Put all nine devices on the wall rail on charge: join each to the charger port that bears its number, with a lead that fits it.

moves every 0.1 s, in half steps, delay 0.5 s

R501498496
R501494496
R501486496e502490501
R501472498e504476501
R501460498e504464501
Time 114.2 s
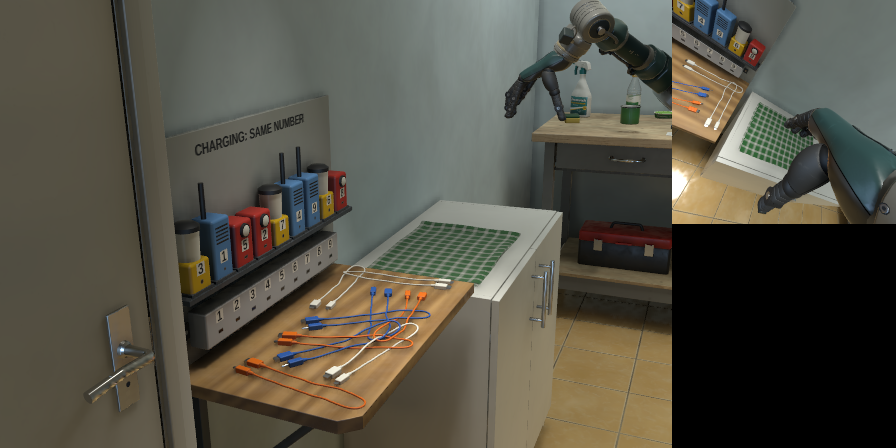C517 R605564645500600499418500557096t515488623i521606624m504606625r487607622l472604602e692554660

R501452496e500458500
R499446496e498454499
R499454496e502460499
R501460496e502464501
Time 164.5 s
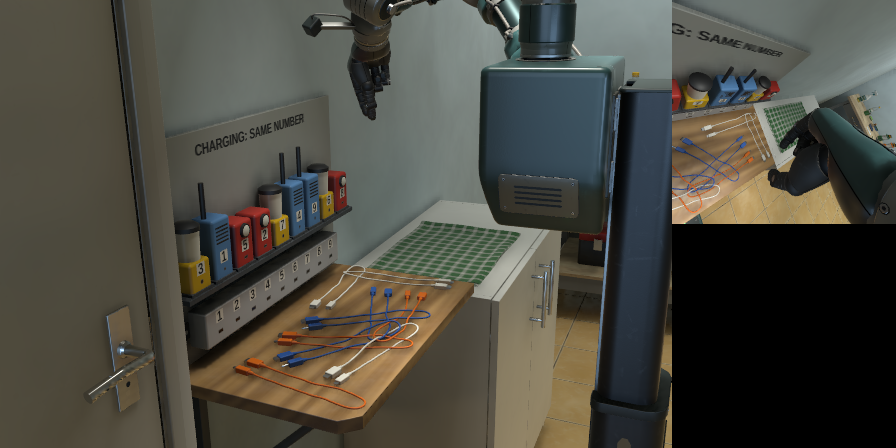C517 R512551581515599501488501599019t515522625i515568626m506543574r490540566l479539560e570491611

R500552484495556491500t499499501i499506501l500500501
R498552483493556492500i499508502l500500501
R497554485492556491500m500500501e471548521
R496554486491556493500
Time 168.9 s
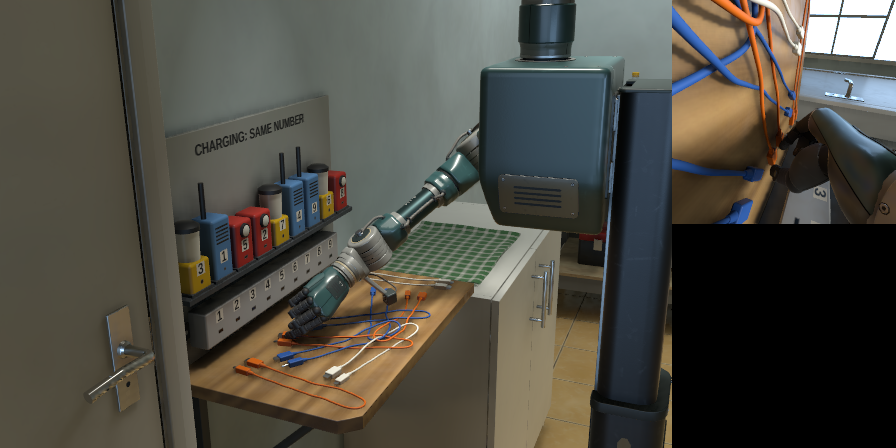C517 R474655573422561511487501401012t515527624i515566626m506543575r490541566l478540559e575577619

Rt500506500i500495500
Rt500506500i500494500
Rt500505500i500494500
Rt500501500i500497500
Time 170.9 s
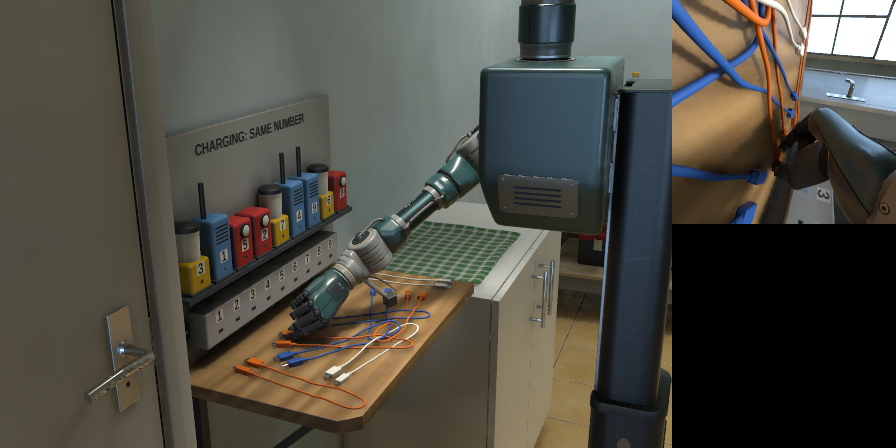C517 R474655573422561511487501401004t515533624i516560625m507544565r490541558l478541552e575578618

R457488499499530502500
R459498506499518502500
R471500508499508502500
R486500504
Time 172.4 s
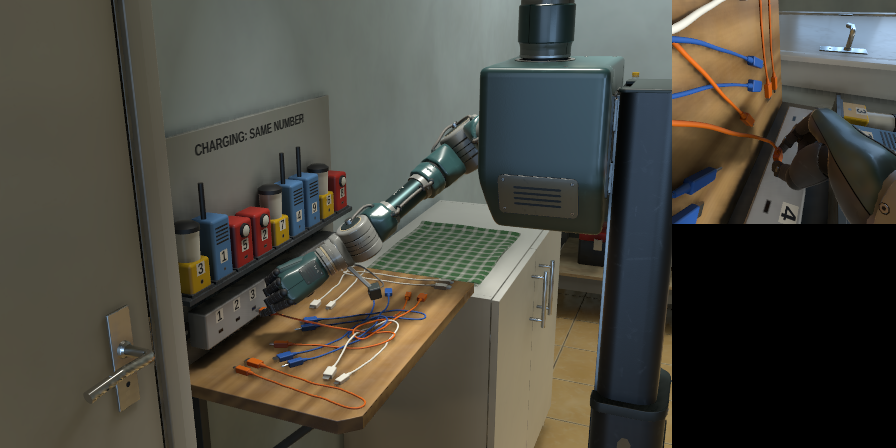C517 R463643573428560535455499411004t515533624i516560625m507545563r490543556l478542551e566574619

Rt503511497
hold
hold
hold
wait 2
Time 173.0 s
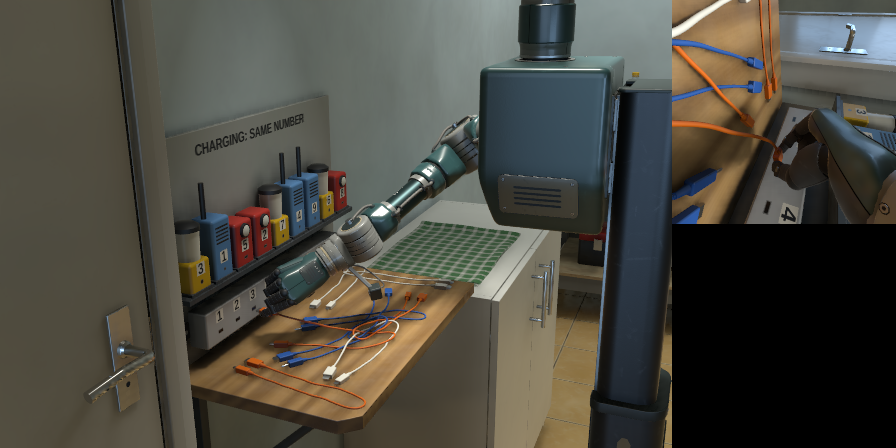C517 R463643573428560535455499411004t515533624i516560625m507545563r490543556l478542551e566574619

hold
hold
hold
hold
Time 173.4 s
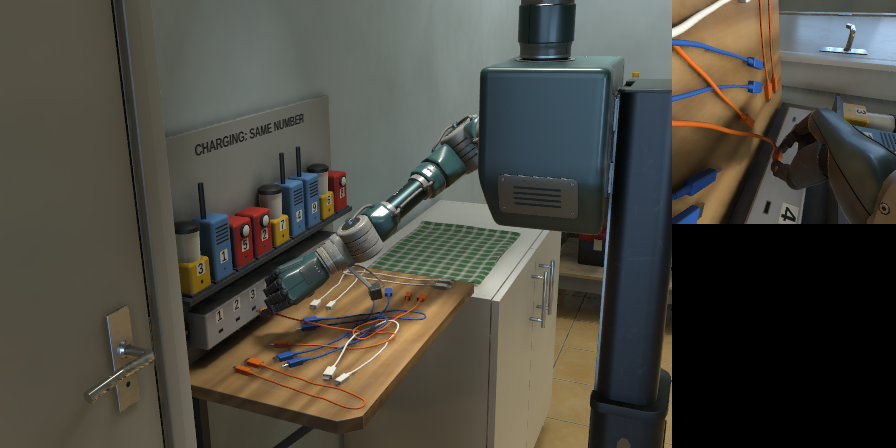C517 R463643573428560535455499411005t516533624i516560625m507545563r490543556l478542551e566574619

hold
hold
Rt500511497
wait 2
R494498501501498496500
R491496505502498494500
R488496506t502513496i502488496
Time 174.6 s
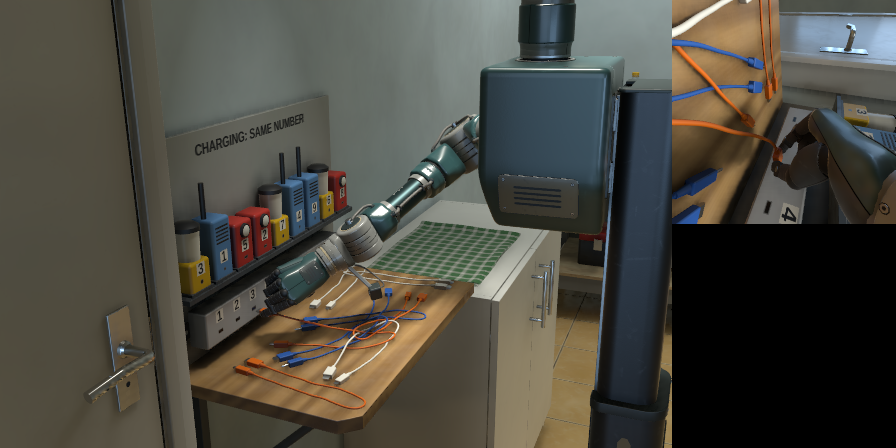C517 R463643573429561535456499410005t515533624i516560625m507545563r490543556l478542551e565573619

R494498501501498498500
R493498502t501514495i502487495
R493500502504498498500t502517494i503485494
Rt502520493i503483493
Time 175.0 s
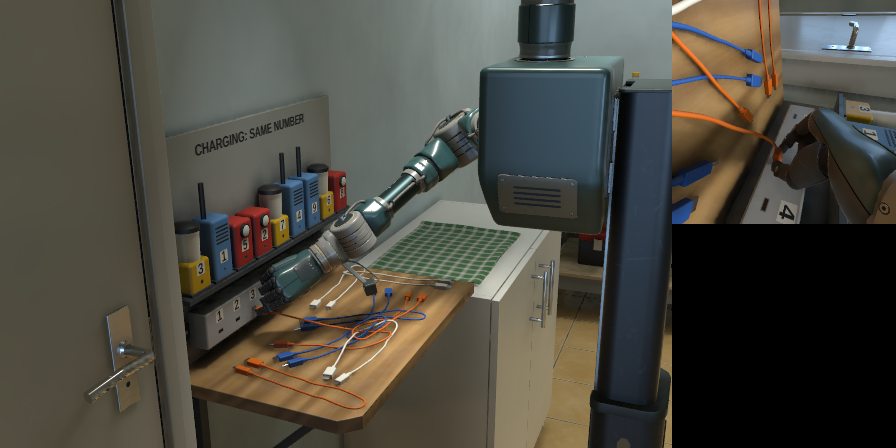C517 R461643574430562535456501410005t515533624i515560626m507545563r490543556l478542551e563570619

R494498501t501522492i503480492
Rt501524491i503478491
Rt501525490i504477490
Rt502525490
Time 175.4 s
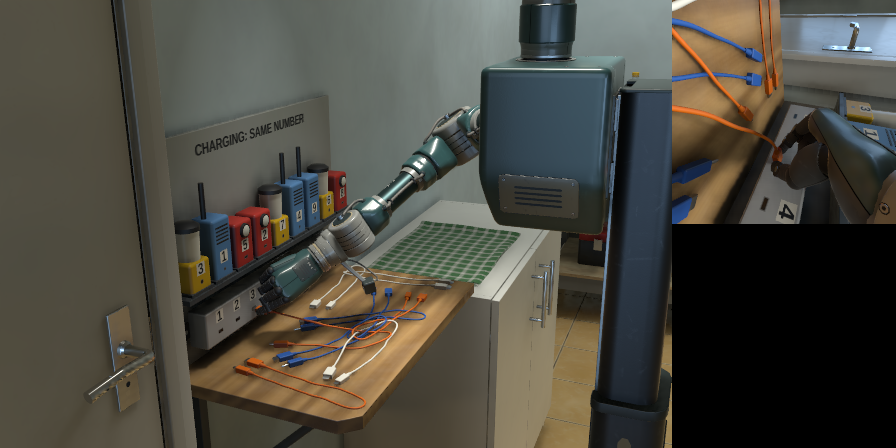C517 R460643574430563534457501410005t516533624i516559625m507545563r490543556l478542551e562569619

hold
hold
hold
R497498498492504501500
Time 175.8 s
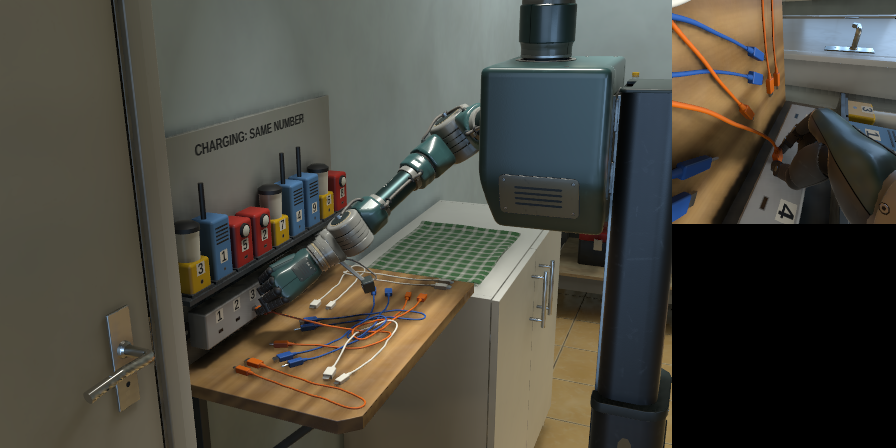C517 R460643575430563535458503410004t516533624i516559625m507545563r490543556l478542551e561568619

R497496498482508501500
R498496499477508500500
R500496497477508500500t503524490
R496496499
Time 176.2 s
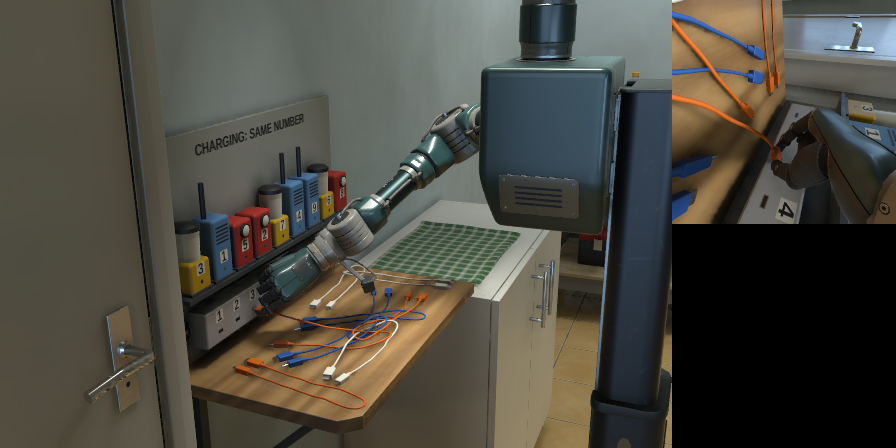C517 R460643575430563535457503410003t516534624i521559625m507545563r490543556l478542551e561568619

R491498498
R491498498499500502500t505523491i499476489
hold
hold
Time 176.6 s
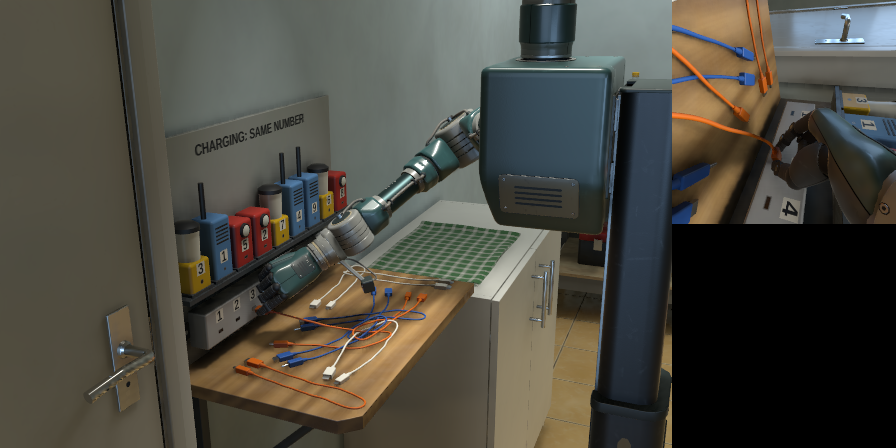C517 R460643575432566531453493412003t515534624i521559625m507545563r490543556l478542551e564571619

hold
hold
hold
hold
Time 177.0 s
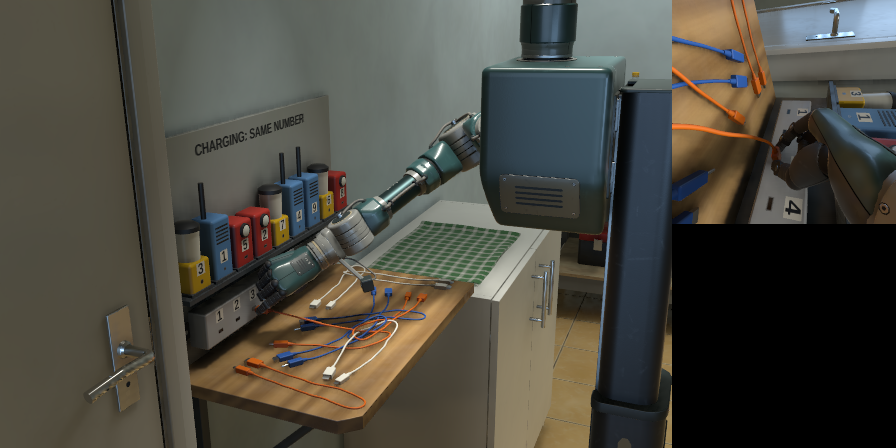C517 R460642575432568529451488414003t517534624i520559625m507545563r490543556l478542551e565573619

hold
hold
hold
hold
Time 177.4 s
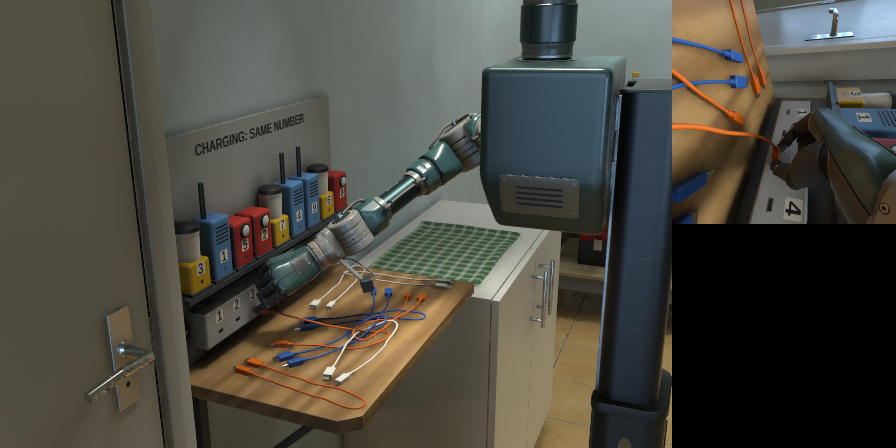C517 R460642575432568528451488413003t517534624i519559625m507545563r490543556l478542551e565573619

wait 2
R498500503504496501500
R499500504509492502500t504524491i501477490
R495500506508494503500
R492498507
R490498510
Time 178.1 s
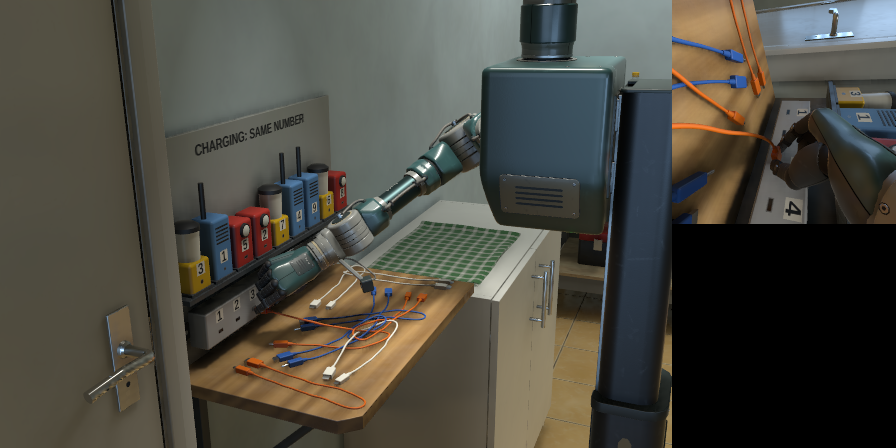C517 R460642575432568528451488413003t518534624i519559625m507545563r490543556l478542551e565573619

R489498511t502523491i502478490
R486498512
R484500513
R484500513
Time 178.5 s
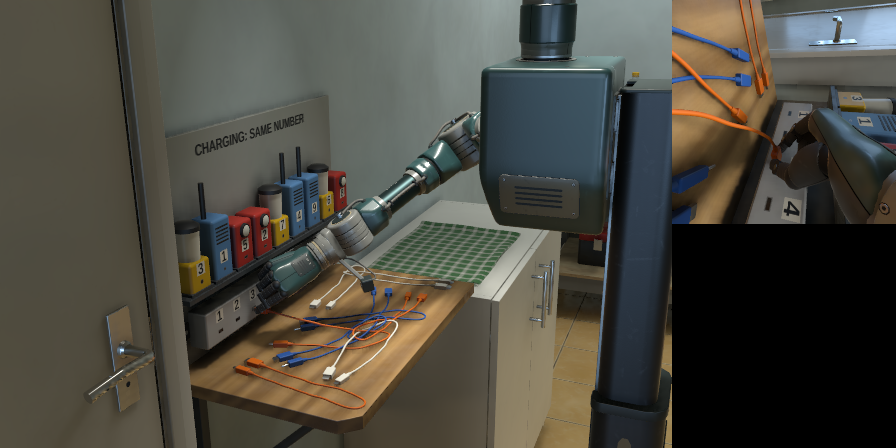C517 R460643575430566528455491411003t519534624i518560625m507545563r490543556l478542551e565572619

hold
Rt500521492i500476490
hold
Rt500525490i502472487
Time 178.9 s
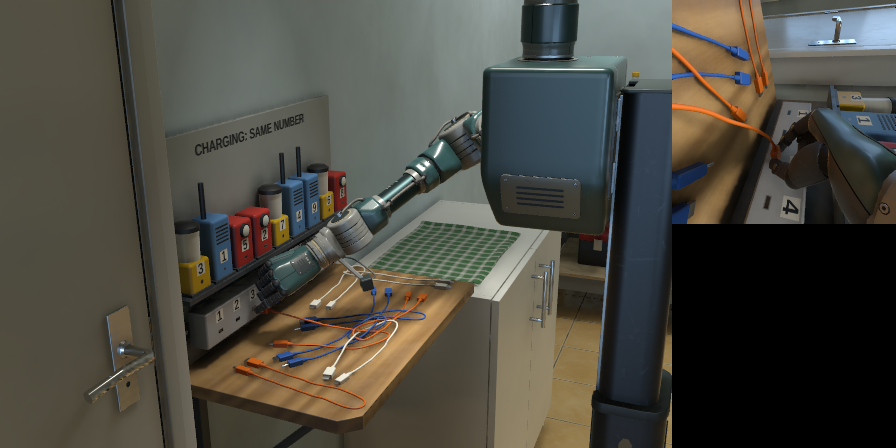C517 R459642576430566527456490411003t520534624i520560625m507545563r490543556l478542551e565572619

R484498513t501533484i505465481
R482498514t502534483i507464480
R480498515
R478498515t500534482i507464480
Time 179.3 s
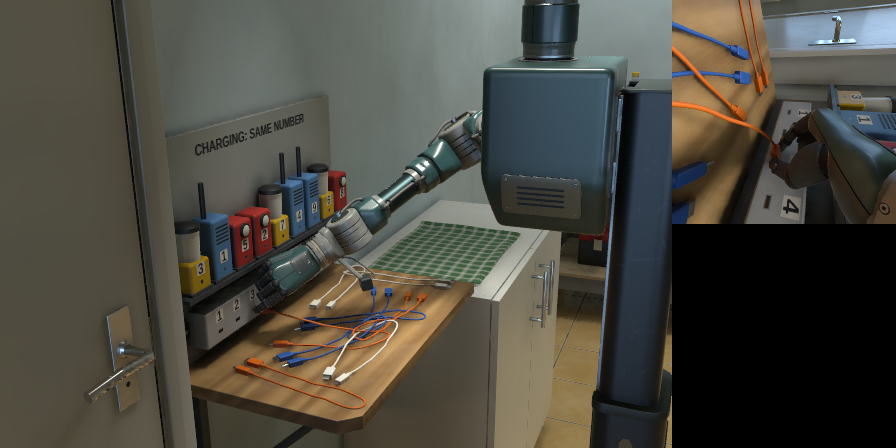C517 R459642576430566527456490411003t520535624i518561625m507545563r490543556l478542551e564572619

R478498515
hold
hold
hold
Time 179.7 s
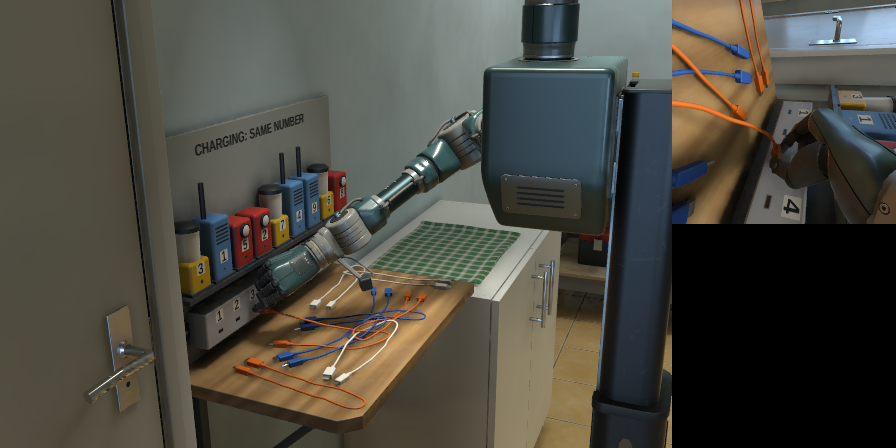C517 R459643576430567527456491411002t520536623i516560625m507545563r490543556l478542551e564571619

R495500506t499528487i506469485
R503498500t498524490i504473488
R508498496t498521492i504476490
R513498493t498519493i503478491
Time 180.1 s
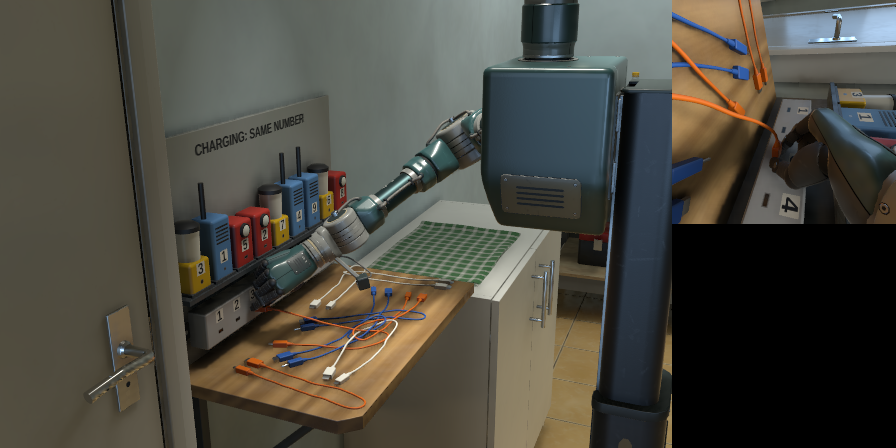C517 R458642577430566527456490411002t520536623i516560625m507545563r490543556l478542551e563571619

Rt499516494i500482493
Rt501509497i501490497
R502498494t500507498i501492498
hold
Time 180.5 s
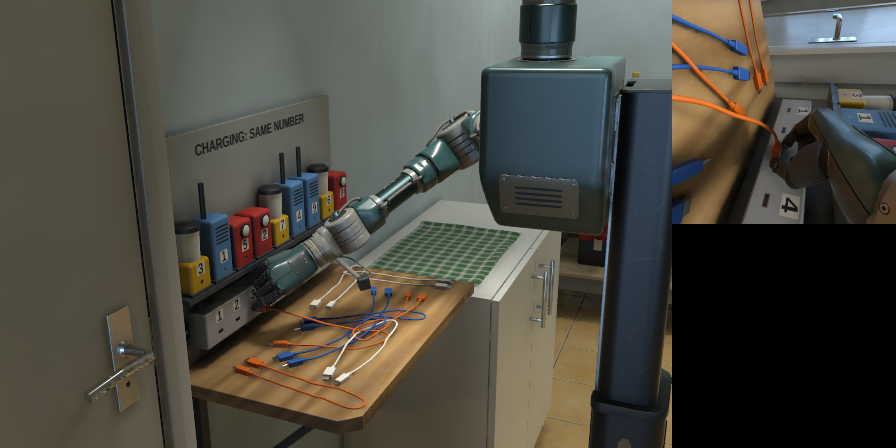C517 R458642576430566528455491411003t519535623i517561625m507545563r490543556l478542551e564571619

Rt500507498i501492498
Rt501507498m500500501r500500501l500500501
R504498495i501493498
R509498495r500499501
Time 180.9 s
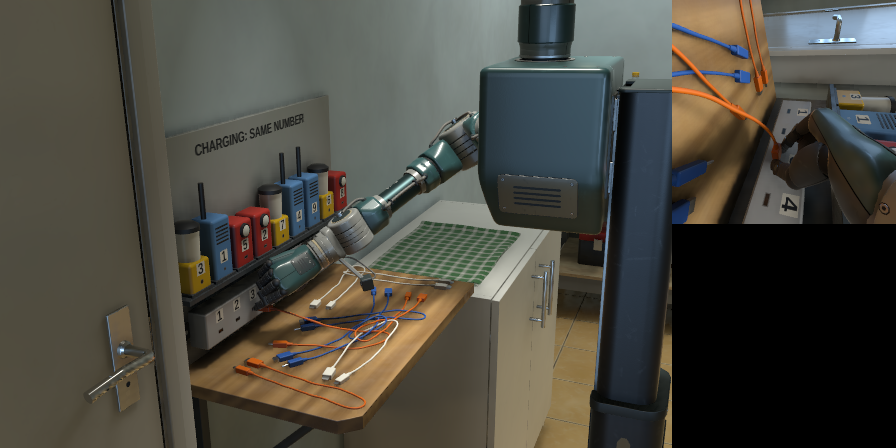C517 R459642576430566529455491411004t518534624i515561625m507545563r490543556l478542551e566572619

R513500493
R513500493
R512500491
R512498491
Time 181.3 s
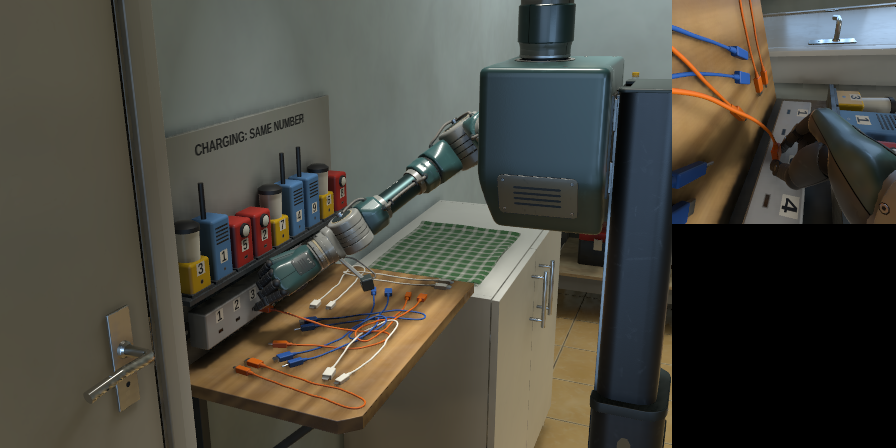C517 R460642576430566529455491411005t518533624i515561626m507545563r490543556l478542551e566572619

R512498491
R512498491
R513500490
R513500493
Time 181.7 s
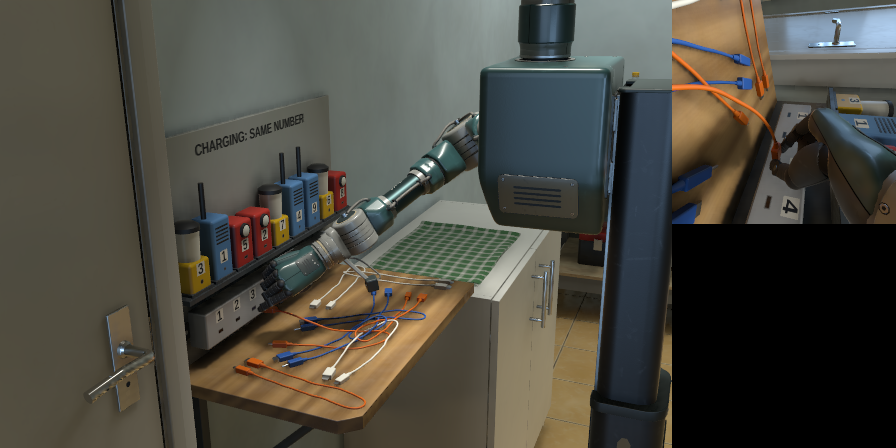C517 R462642575430566529455491411005t518533624i515561626m507545563r490542557l478542552e567572619

R521500493
R536500493
R558506497
R579512503
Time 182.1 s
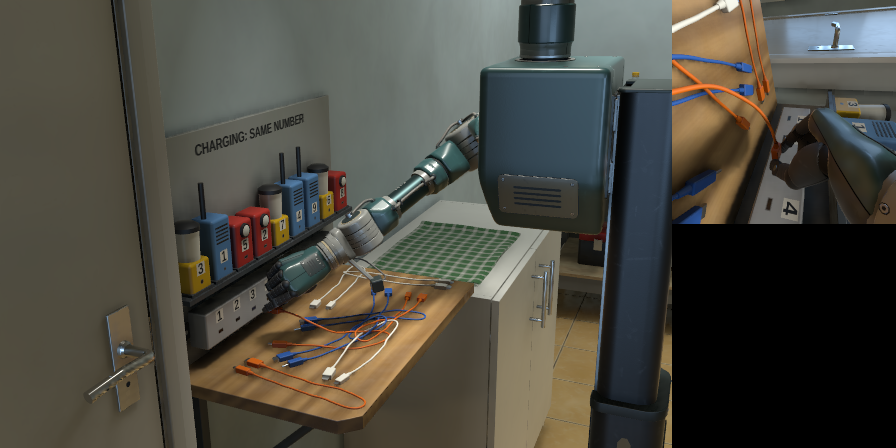C517 R464642573430566529455491411005t518533624i515561626m507545563r490542557l478542552e569573620

R588518511
R589522514t501508498m500500501
R581528513t501507498
R570534512l501500500
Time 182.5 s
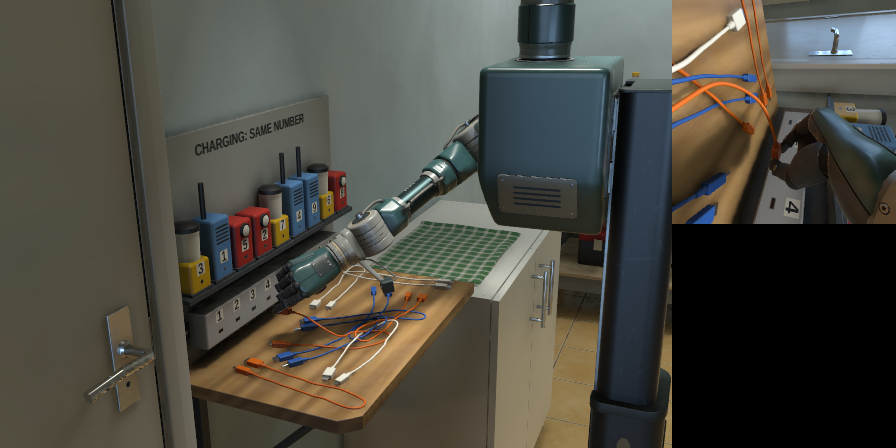C517 R471642572430566528455491411005t518533624i515561626m507545563r490542557l478542552e573573620

R551536510
R529532505
R513524500
R504516498
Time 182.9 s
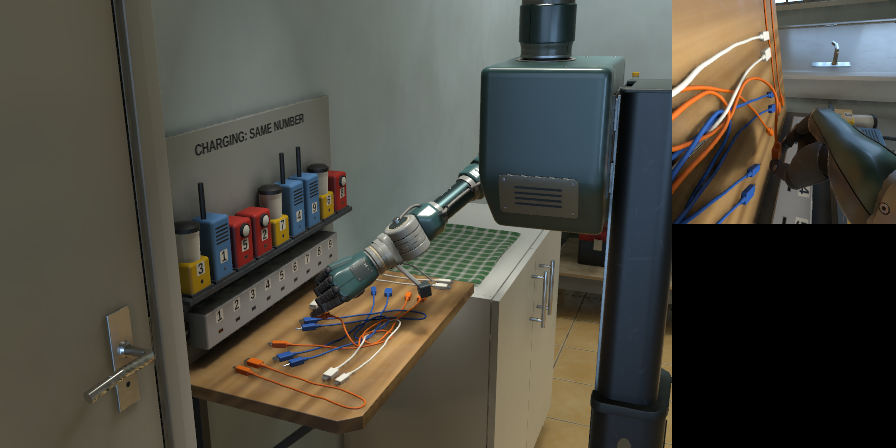C517 R489646575430566529455491411004t519534624i515561626m507544564r490542557l478542552e591575621

R501510498t500503499i501496499
Rt501500500i500499500
Rt502499500i500501500
Rt502497500
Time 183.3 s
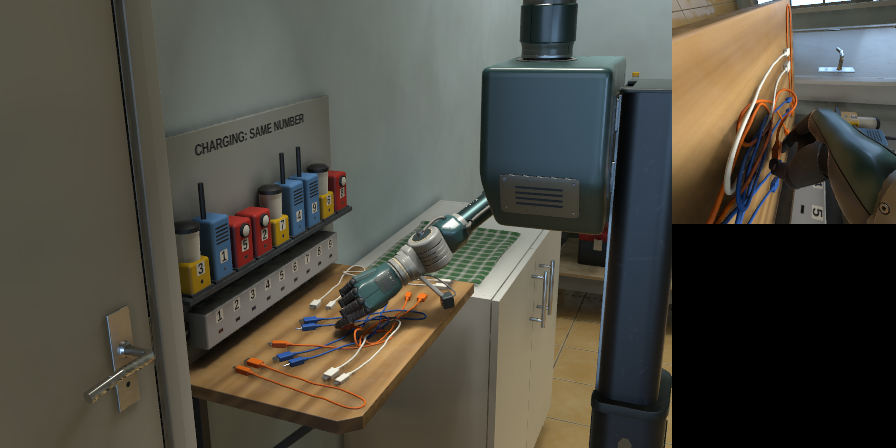C517 R499654577430566528455491411004t520534624i515561626m507544564r490542557l478542552e605580616

Rt502496500i500501499
Rt502495501i500502500
Rt503494501i500503500
Rt503493502
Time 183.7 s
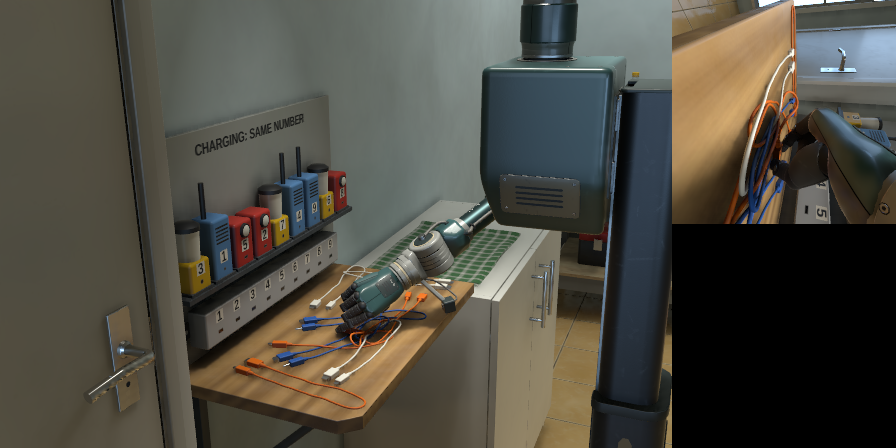C517 R500655577430566528455491411005t518534624i515563626m507545564r490542557l478542552e606582615

hold
Rt504493501i500499499
Rt505493501i500499500
hold
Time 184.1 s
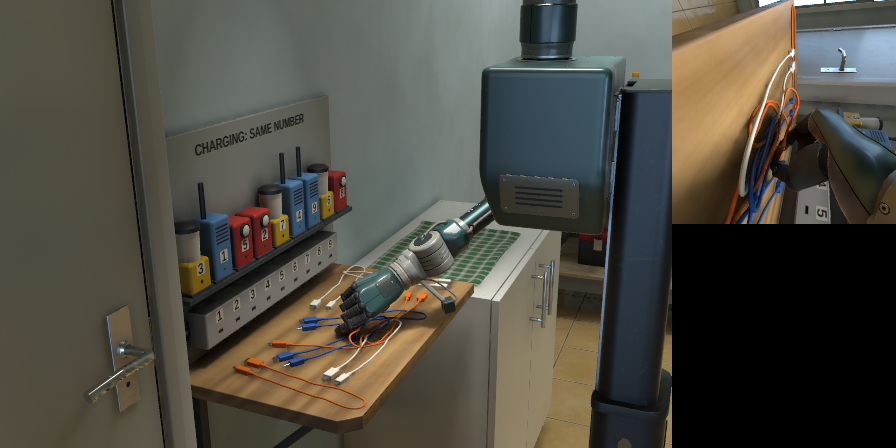C517 R499655577430566528455491411007t518533623i515566626m507545564r490542557l478542552e606582615

hold
Rt506494501
Rt506493501
R501496498
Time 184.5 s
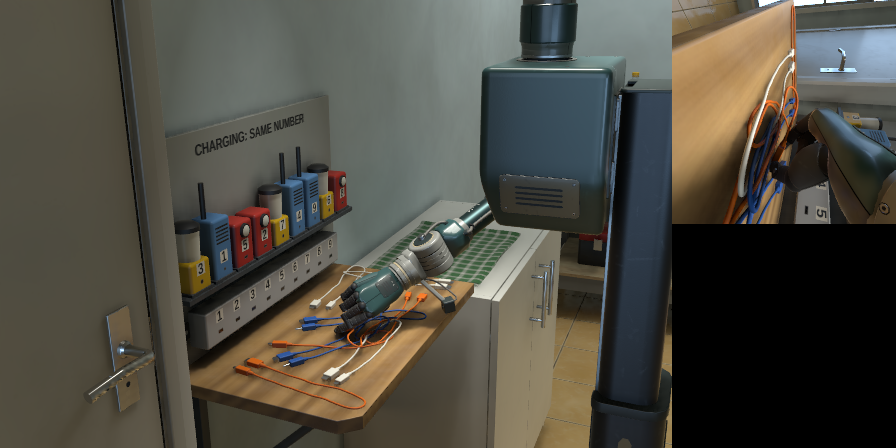C517 R499655577430566528455491411010t518531624i515566625m507545564r490542557l478542552e606582615

R501488498t507493501
R500472497
R501460496t503498501
R512458484510502500500t495503500m500499503r500498503l500498502e487452526
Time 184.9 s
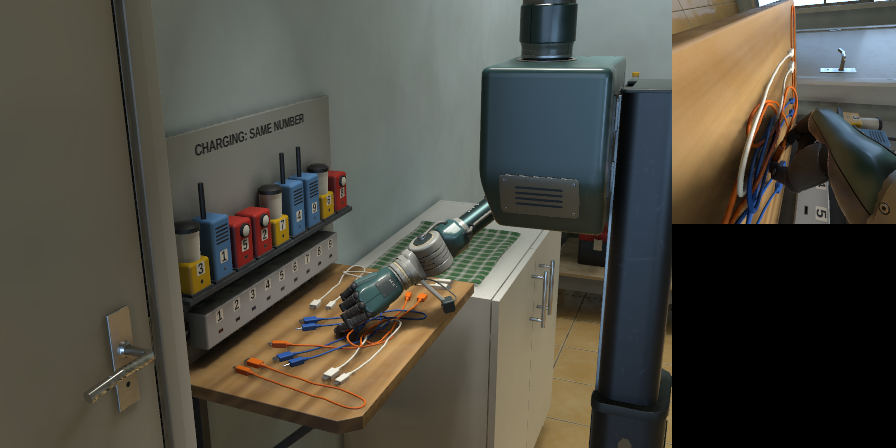C517 R499655577430566528455491411011t518530624i515567626m507545564r490542557l478542552e606582615

R526466477520506498500t492504500m500499505r500497504l501498503e484454523
R522490482517504498500t492504499r500499506l500498506
R513516490508502499500
R505516494t498501500m500500502r500501503l500500503
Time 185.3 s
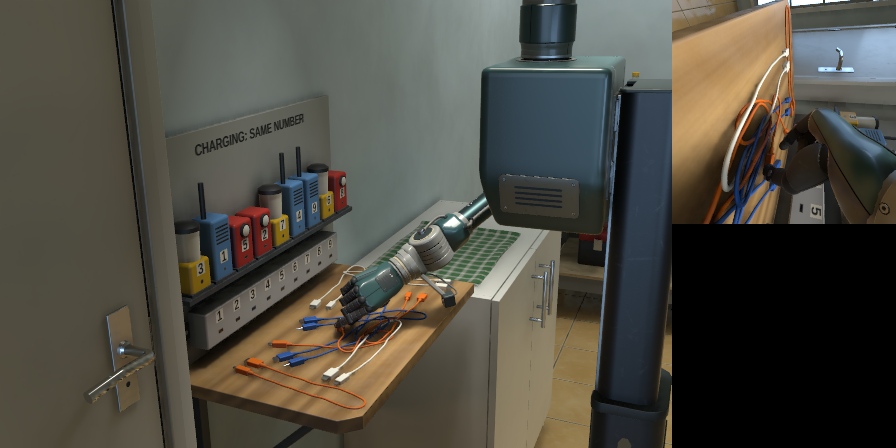C517 R499651578430566529455491411017t525523624i515566626m507545564r490542557l478542552e605580616

R501506496m500500502r500500502l501500502
Rt499500500r500500502
Rm499500502
Rm499500502r500500501l500500501
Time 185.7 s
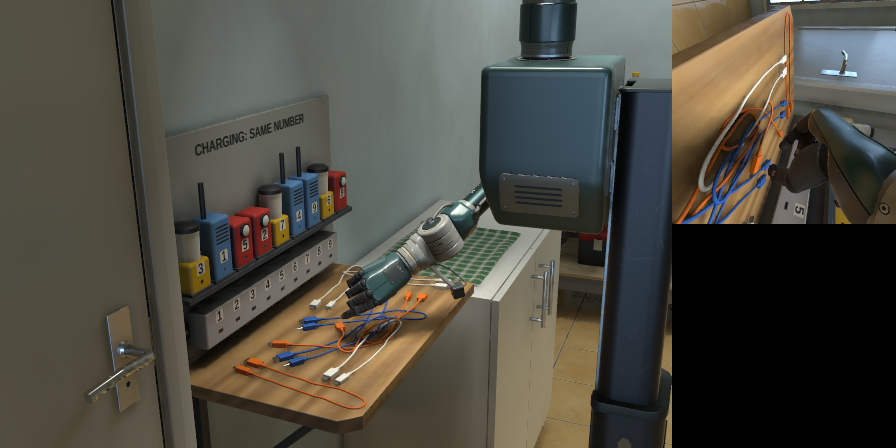C517 R503647575432563537453501412013t517527624i515566626m507543569r490540562l478539556e603572620

R497494498501510498500m500500502
R494488498501524498500m500500502
R488486499502538501500
R484486498502550501500
R484486498500554500500
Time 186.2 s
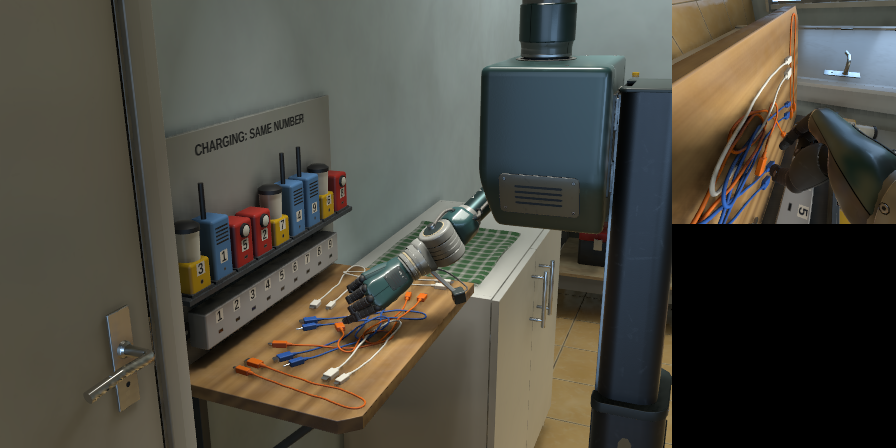C517 R504648574432563537453501412013t515528624i515566626m507543571r490541565l479539559e603574620

R483488499500554500500e460554473
R483494502500556500500e452560467
R482498501500556500500
R484502500501550498500
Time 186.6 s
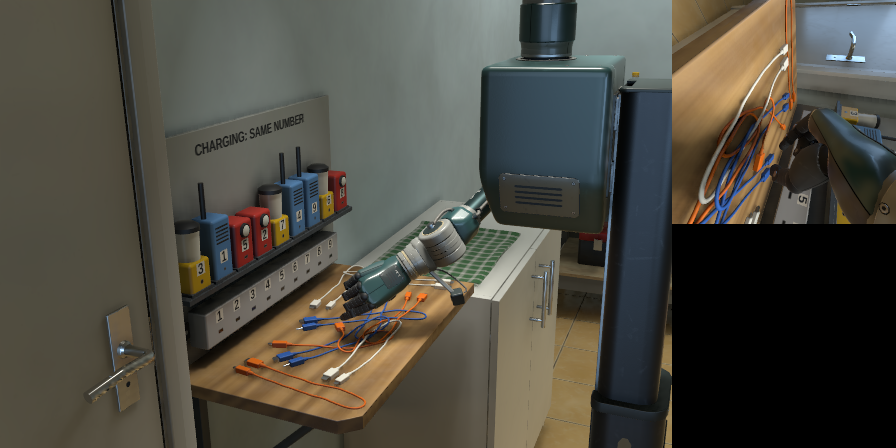C517 R502647575439563548439501421012t515527624i515566626m506543573r490541566l478539560e601577619

R486508502501546498500
R490516500502534501500
R494520498502520501500
R498514499
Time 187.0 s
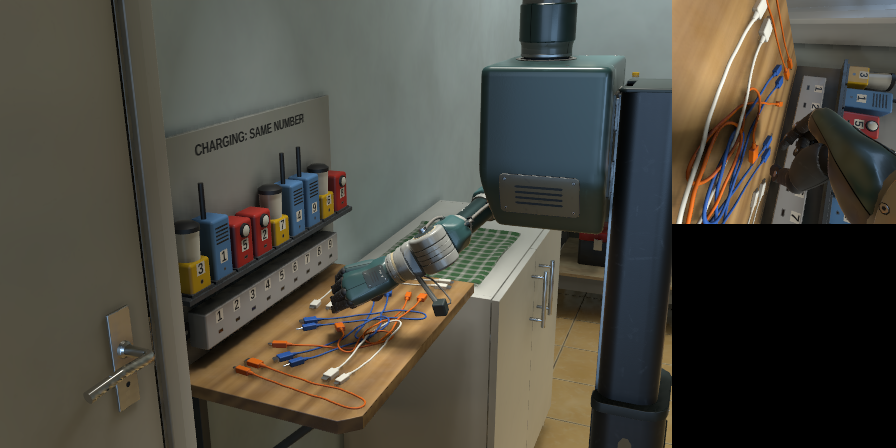C517 R499644577463563568412501452012t515527624i515566626m506543574r490541566l478539560e592589613

R498504499500502500500
R500500497
hold
R500500497
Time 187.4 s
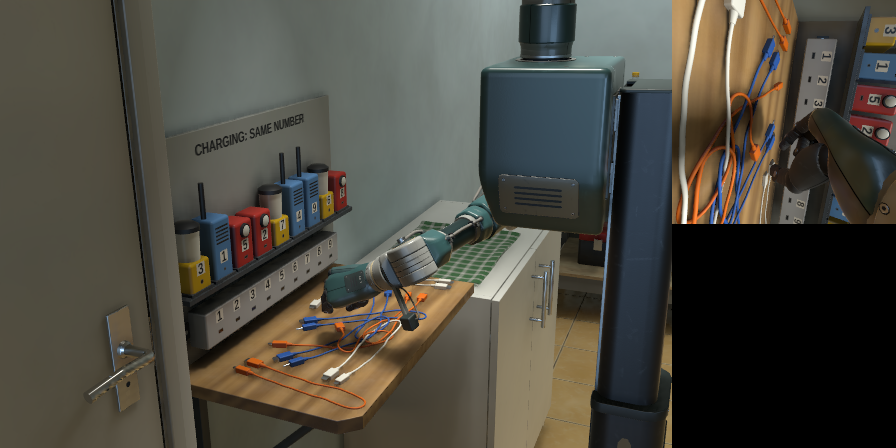C517 R497646577487563577402501483012t515527624i515566626m506543574r490541566l478539560e584601603

R500508500499494502500
R502520501499490502500
R503528502499492502500
R500528503
R500522500
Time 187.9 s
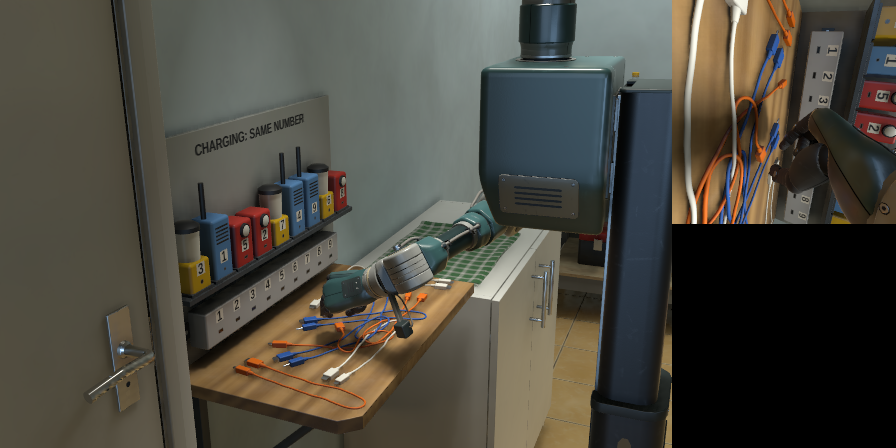C517 R497648578490563577401501486012t515527624i515566626m506543574r490541566l478539560e583602601

R500516497
R500508497
R501502498
hold
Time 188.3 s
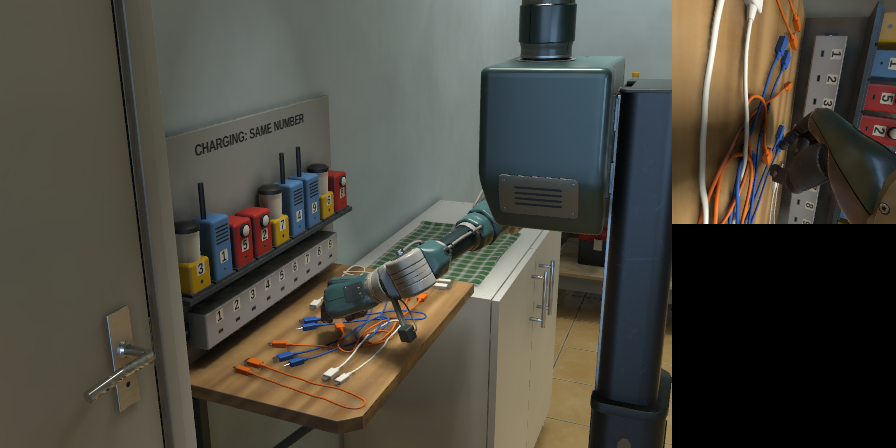C517 R497652578486563576402500482012t515527624i515566626m506543574r490541566l478539560e585601602

Rt500504500i500493499
hold
Rt500504500
Rt501504500i501496500
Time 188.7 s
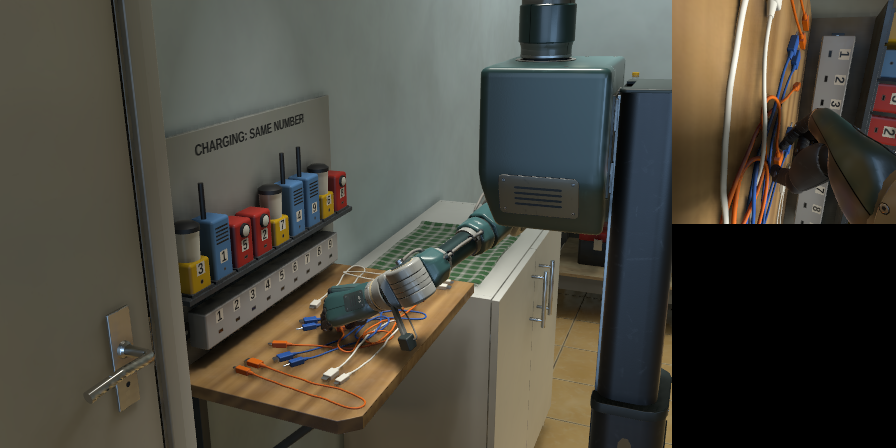C517 R497656579486563576402500481012t515527624i515566626m506543574r490541566l478539560e585602601

Rt500499500i500498500
Rt501507498i501492498l500500499
Rt502517494i503483493m500500497r500500497l501500497
Rt503525490i504477489
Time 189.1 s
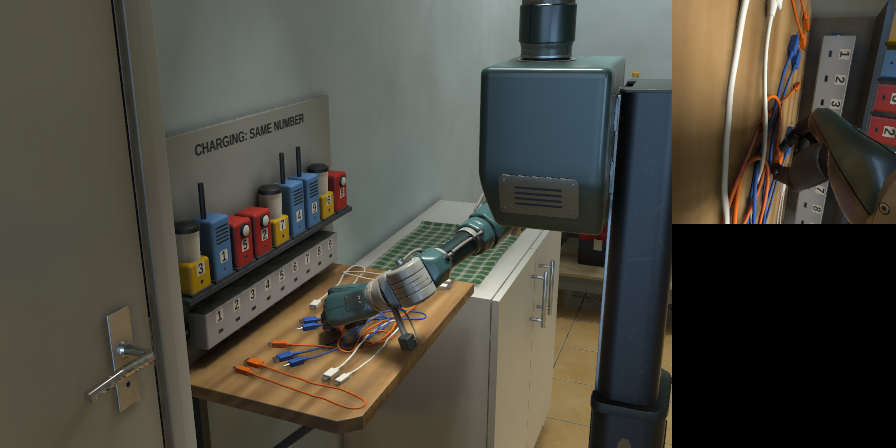C517 R497656579485563576402500481007t514530624i515561625m506543574r490541566l478539560e585602602

Rt502517494i503483493m500500497r500500497l501501497
Rt502518494i501483493m500500497r500500497l501501497
Rt505519493i498481491m500500497
Rt506523491i502478490m500500497r500500497l500500498
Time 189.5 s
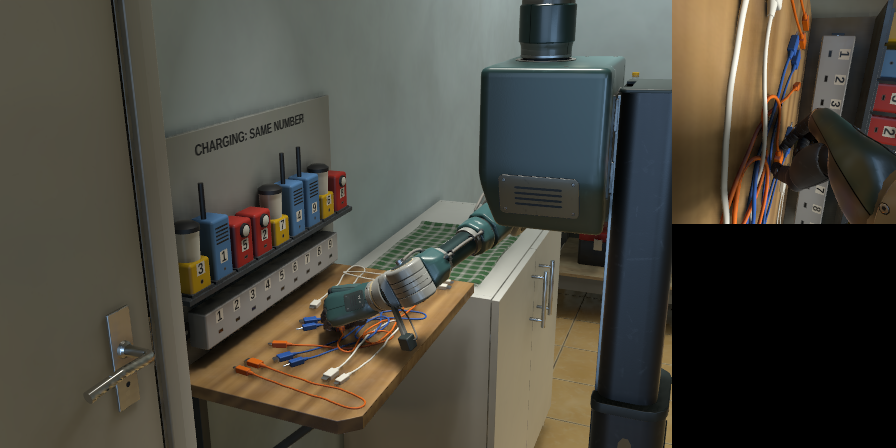C517 R497656579485563576402500481005t515532624i516560625m506543574r490541566l478539559e585602602

Rt506523491m500500497r500501497l500500498
Rt506521492i503481492m500500497l500500498
Rt506522491i502478490m500500497r500501497l500501498
R502500497
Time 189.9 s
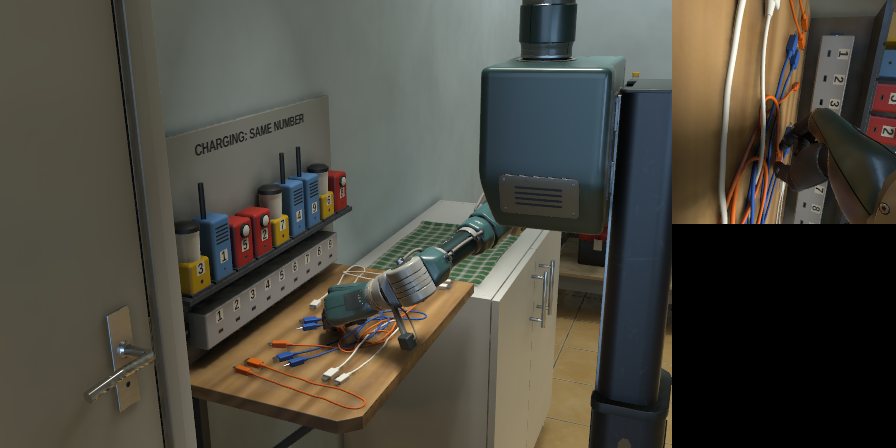C517 R497656579485563576402500481003t513533623i517559625m506543569r490541561l479540555e585602602

R501486498t505522492i503479491m500501498r500501498l500501499e495490509
R498470496500496500500t502515495i502487495l500501499
R490462490500488503500t501509498i501492498r500501499
R480460487502476504500m500501499
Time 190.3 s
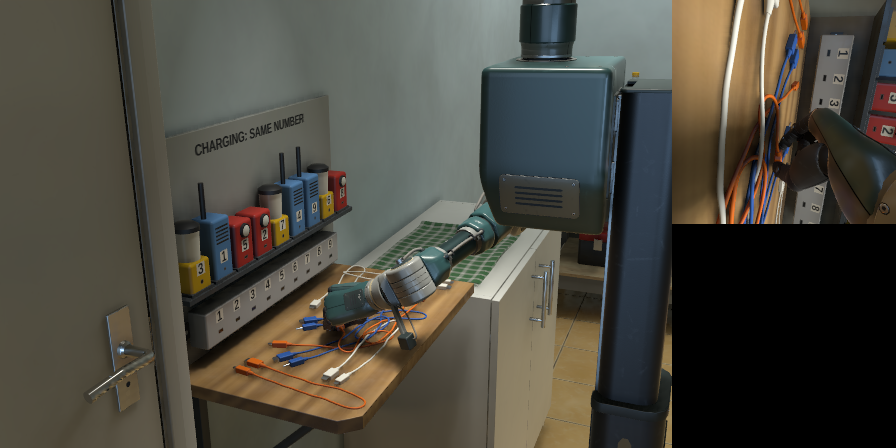C517 R497655579485563576402500481003t514533623i518559625m506543566r490541558l479540553e585602602

R467464484502462507500
R456472481501454511500t501511497i502489496
R449480480501450511500t501514496i503486495
R442484483500450510500t501517494i503484493
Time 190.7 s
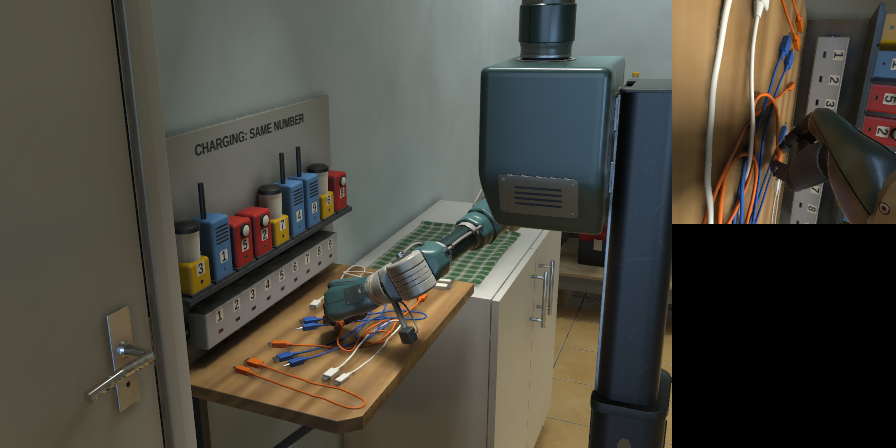C517 R496652578484563576402500479004t517532624i516559625m506544563r490542556l478541551e585601603

R438488485497450510500t501519493i503482493e485464526
R436494491497450510500t502522492i503480491e481468521
R434496496497454510500t502523491i503478490e477478513
R439500500497462508500e473488505
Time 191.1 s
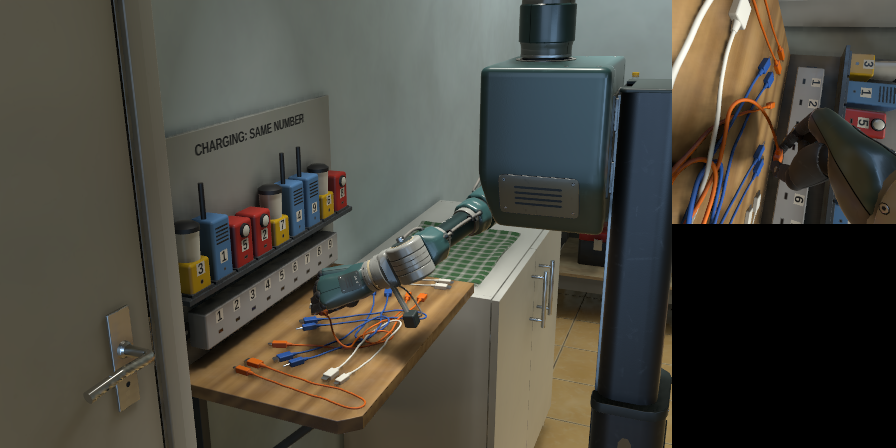C517 R487645575459561568412495452005t516532624i516559625m506545562r490543556l478542551e585595608

R452502506496476505500e477496500
R469502506t506521492i496478490
R486500502499496502500t509516495i494482492
Rt511509498i494489496r499501499
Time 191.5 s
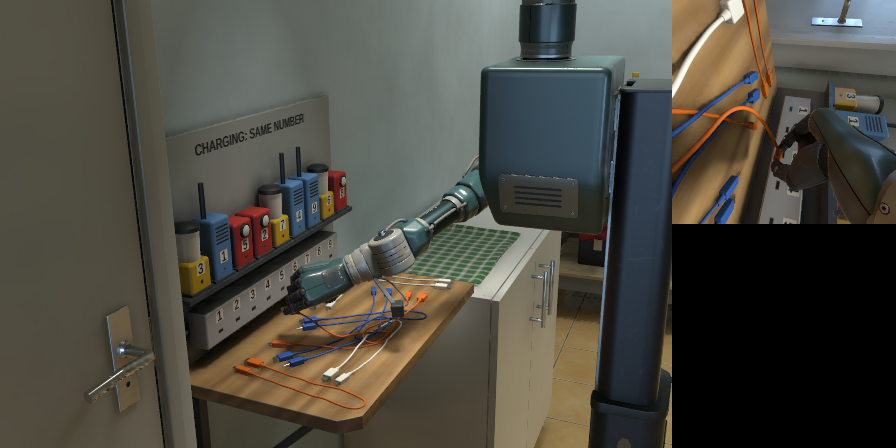C517 R473643572434558548436489424004t516533624i518559625m506545562r490543556l478542551e582588613

Rt510508498i497491496
Ri501493498
Rt500510497
Rt498510497i501492497
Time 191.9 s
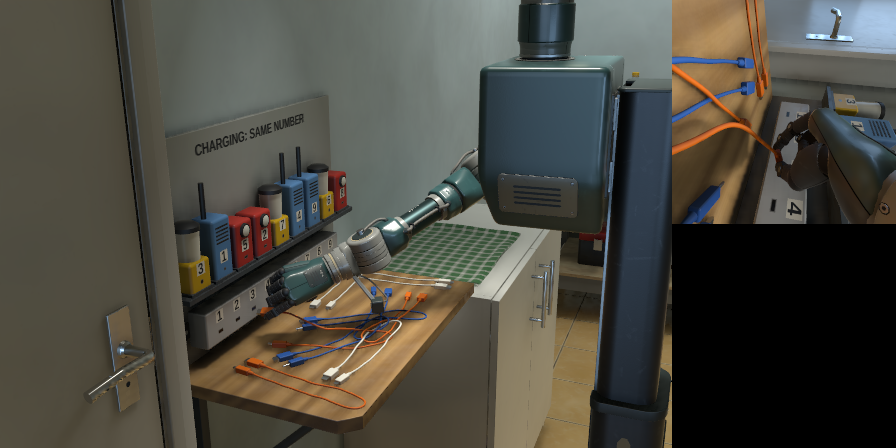C517 R463644573426557536448485416002t510535623i522558625m506545562r490543556l478542551e576586614

Rt498510497i502489497
hold
hold
hold
